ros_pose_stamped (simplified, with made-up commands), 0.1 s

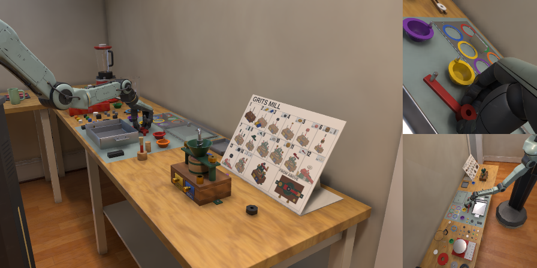R 654 -436 801, 0 1 -100, 71 -70 -1, 22, tips 20 35 149, 30 77 150, 8 77 150, -13 49 74. Base. Camera -983 -520 1327, 94 -13 -33, -13 -99 0
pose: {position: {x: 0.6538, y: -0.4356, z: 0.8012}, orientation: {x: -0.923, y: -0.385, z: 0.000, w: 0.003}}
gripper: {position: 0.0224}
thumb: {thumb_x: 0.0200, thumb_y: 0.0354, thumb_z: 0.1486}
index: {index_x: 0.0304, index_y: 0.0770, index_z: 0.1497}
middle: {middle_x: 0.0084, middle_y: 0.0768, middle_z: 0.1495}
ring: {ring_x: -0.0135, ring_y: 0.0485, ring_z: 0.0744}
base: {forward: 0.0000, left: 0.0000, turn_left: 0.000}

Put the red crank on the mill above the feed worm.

pose: {position: {x: 0.6539, y: -0.4358, z: 0.8015}, orientation: {x: -0.923, y: -0.385, z: 0.000, w: 0.003}}
gripper: {position: 0.0074}
thumb: {thumb_x: 0.0204, thumb_y: 0.0446, thumb_z: 0.1463}
index: {index_x: 0.0298, index_y: 0.0726, index_z: 0.1482}
middle: {middle_x: 0.0081, middle_y: 0.0730, middle_z: 0.1481}
ring: {ring_x: -0.0135, ring_y: 0.0490, ring_z: 0.0715}
